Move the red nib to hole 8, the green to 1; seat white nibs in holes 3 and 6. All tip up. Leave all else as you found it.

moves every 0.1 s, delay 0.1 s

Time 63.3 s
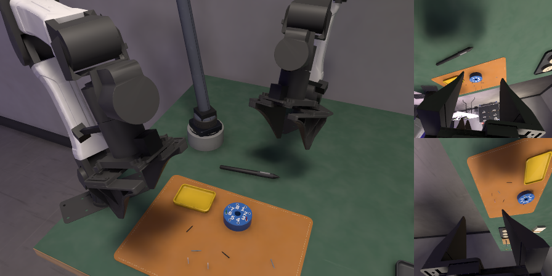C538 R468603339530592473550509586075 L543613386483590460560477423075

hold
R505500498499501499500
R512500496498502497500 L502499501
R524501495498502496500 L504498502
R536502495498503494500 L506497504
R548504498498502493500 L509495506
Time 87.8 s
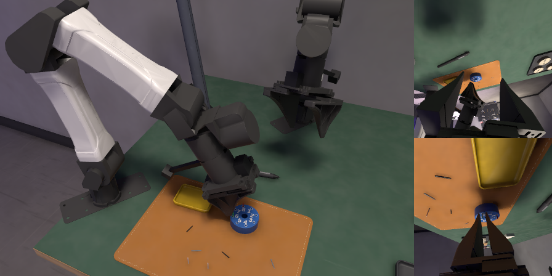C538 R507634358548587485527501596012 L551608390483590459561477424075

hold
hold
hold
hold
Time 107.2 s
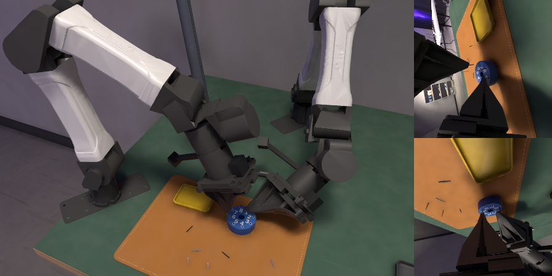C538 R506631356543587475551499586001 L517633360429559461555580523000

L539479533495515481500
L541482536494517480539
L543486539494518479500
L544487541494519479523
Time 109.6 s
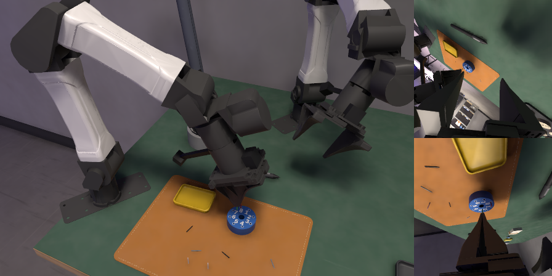C538 R512629359546587482538500593001 L551614384449581471586544473075

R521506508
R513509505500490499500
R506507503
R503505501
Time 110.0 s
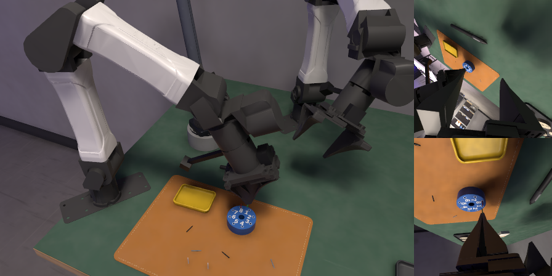C538 R517631361548587488524500597001 L551614384449581471586544473075

R502502501500498499500
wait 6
R505500500501500498500
R507500500501501498500
R507503500
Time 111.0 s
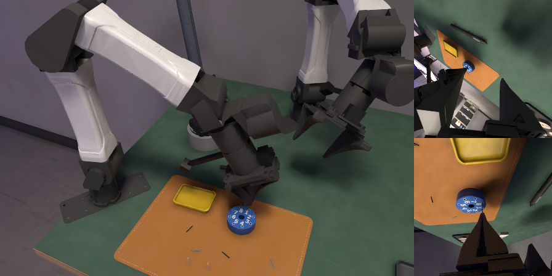C538 R517631361548587488523501597001 L551614384449581471586544473075

R505506501
R504506501501501499500 L502500501
hold
R502503501
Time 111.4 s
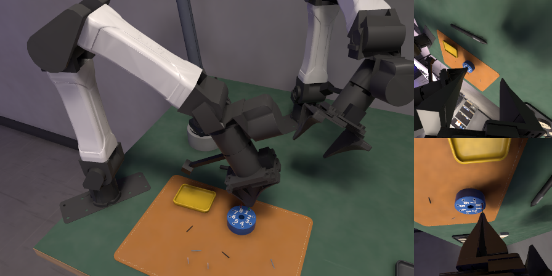C538 R518632361548587488523500597001 L551614384449581471586544473075

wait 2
R498500501500499501500
R496497501500498501500
R497497500499498500500
R499498500
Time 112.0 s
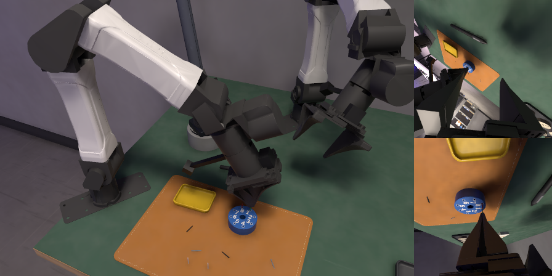C538 R519632361549587488523500597001 L551614384449581471586544473075

R501502500
R502505500500499500500
R501506500
hold
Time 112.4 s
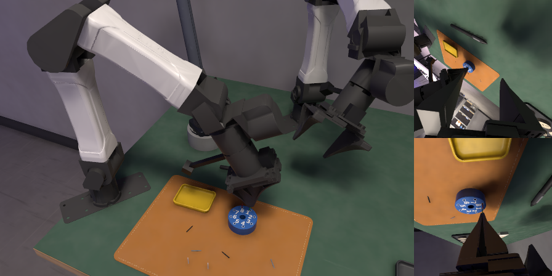C538 R519632361549587488522500597001 L551614384449581471586544473075

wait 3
R499499501500499501500
R498495501
R499493500
R499493500
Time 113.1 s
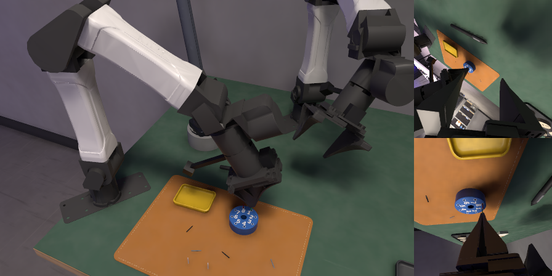C538 R519632361550586488522500598001 L551614384449581471586544473075

hold
R497498501500499501500
R497499501
hold
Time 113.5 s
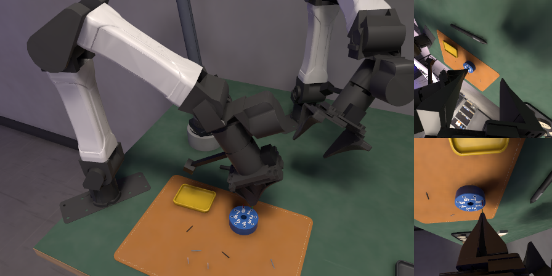C538 R520631361550586488522500598001 L551614384449581471586544473075

hold
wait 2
R505496500499499494500
R510493499499500488500
R510495500498500485500
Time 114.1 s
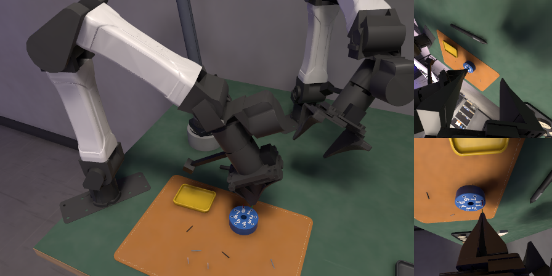C538 R519631361550586488522500598001 L551614384449581471586544473075

R509498500499501485500
R506500501
R504500501500501493500
R504499501
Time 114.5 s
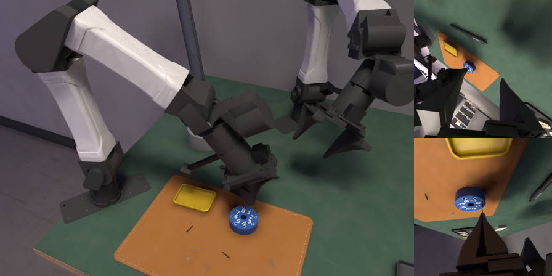C538 R519631361558581487522500598001 L551614384449581471586544473075

hold
hold
hold
hold
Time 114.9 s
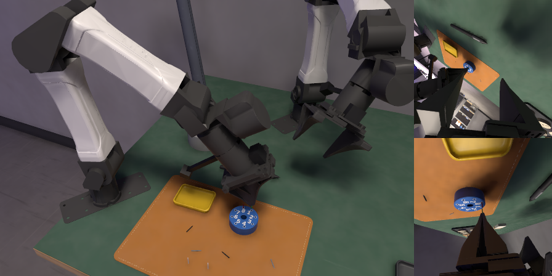C538 R519631361560579487522500597001 L551614384449581471586544473075

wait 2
R503500500500499499500
R503502499499498499500
R503504499
R503506499
R502506500499498499500
hold
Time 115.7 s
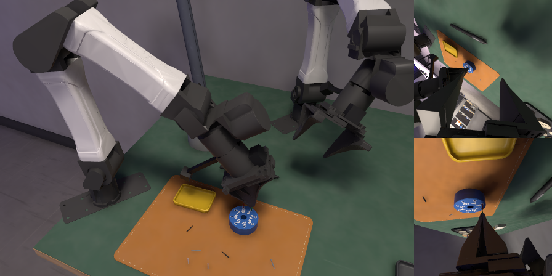C538 R519632361560579487522500598001 L551614384449581471586544473075

hold
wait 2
R503502500
R503504500
R503505500
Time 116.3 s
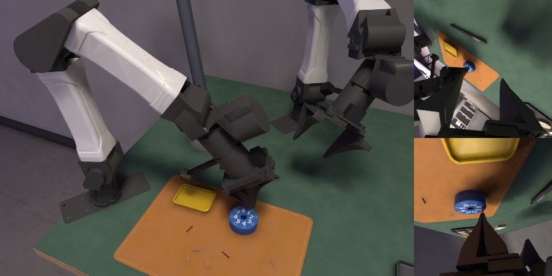C538 R519633361560579487521500598001 L551614384449581471586544473075

R502504500
hold
hold
R501501500500499500500
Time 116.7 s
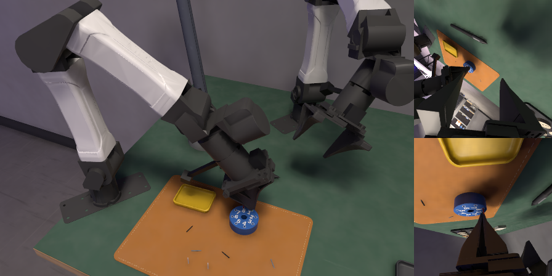C538 R520634361560579487521500598001 L551614384449581471586544473075

hold
hold
R501501500500499500511
hold
hold
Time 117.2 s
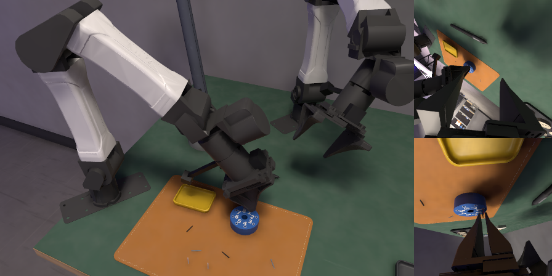C538 R520635361560579486521500598012 L551614384449581471586544473075

hold
R501500501
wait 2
R496496501501502503500
R492492500502505505500
R487486494502508506500
R480484487503511507500
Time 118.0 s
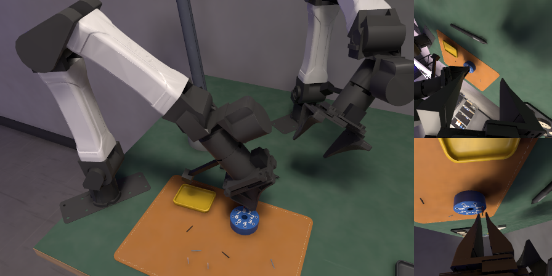C538 R520633361560579486522500597012 L551614384449581471586544473075

R471489477503513508500
R463495468503514509500
R458499462504515509500
R457500460504516508500
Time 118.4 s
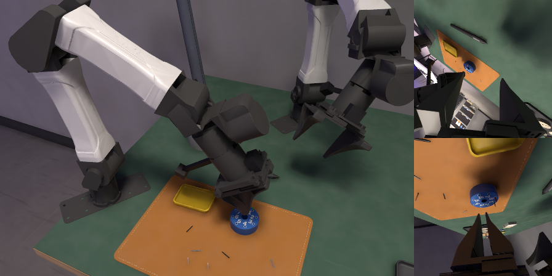C538 R514629353554582480535499594012 L551614384449581471586544473075

R458499459504516507500
R461500461504515506500
R466502464504514505500
R472506469503512504500
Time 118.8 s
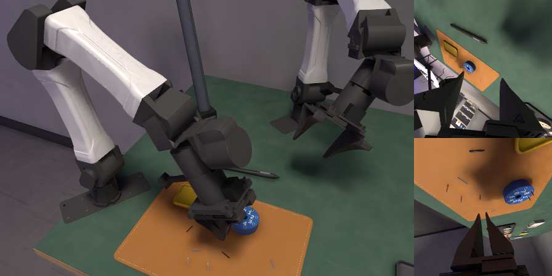C538 R502628338545585472553499585012 L551614384449581471586544473075

R482510478502510503500
R491513487501508502500
R497511495
R500508497500504500500
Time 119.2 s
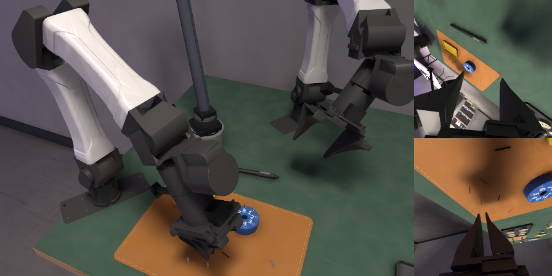C538 R497631331539587470562499579012 L551614384449581471586544473075

hold
hold
hold
hold
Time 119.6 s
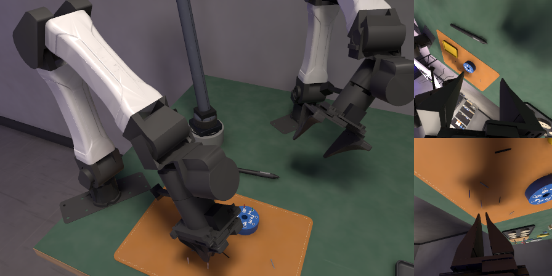C538 R497632331539587470563499578012 L551614384449581471586544473075

hold
R502504497498500499500
R503508495497498499500
R503512495
R502514495
R502512496498499499500
